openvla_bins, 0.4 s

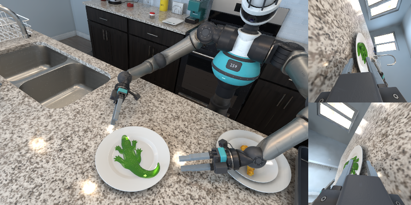R -164 72 742, -9 83 -55, -41 47 78, 40. L 100 209 611, -98 14 15, -20 -84 -51, 40. Camera 597, 8 -76 -65

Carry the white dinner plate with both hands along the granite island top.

140 89 122 127 128 130 223 151 99 111 128 127 127 221
